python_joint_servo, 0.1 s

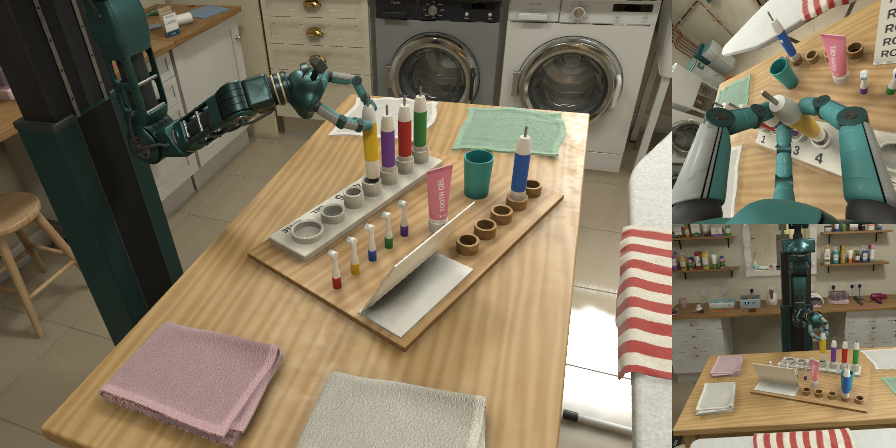R joints 7 -7 129 64 -41 107, 531 60 193, 86 22 -46, -30 -52 -80, 27, tips 0 -18 151, 24 14 153, -17 10 151. Torso joints 692. Base. Camera 840 -862 635, -32 75 -58, 94 34 -8
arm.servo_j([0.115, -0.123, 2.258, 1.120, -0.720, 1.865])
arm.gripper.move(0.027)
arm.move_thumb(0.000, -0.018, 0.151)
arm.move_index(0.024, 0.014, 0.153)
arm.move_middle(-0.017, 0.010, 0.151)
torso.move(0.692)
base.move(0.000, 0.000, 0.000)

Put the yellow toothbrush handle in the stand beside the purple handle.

arm.servo_j([0.101, -0.138, 2.240, 1.117, -0.696, 1.845])
arm.gripper.move(0.011)
arm.move_thumb(0.001, -0.013, 0.149)
arm.move_index(0.007, 0.002, 0.145)
arm.move_middle(-0.009, 0.012, 0.148)
